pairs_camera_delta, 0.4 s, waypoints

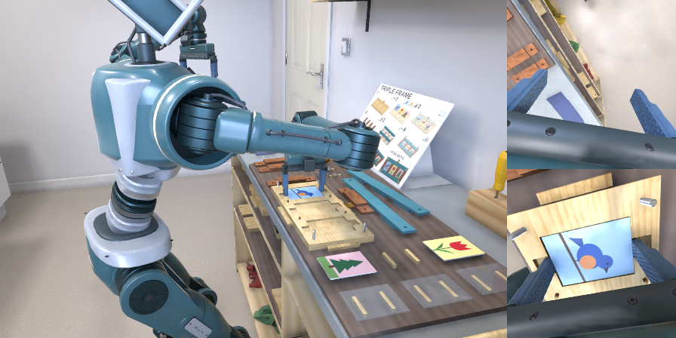R 150 63 1139, 2 93 37, 98 -10 19, 101. L -182 -296 1287, 3 94 35, -87 -15 47, 110. Base. Camera 515, -2 -93 -36

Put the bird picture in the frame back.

R: position x=+0 y=+0 z=+0 rotation rx=-0.2 ry=+0.0 rz=-0.2 grip=+9 | L: position x=+0 y=+0 z=+0 | base forward=+0 left=+0 turn_left=+0.0
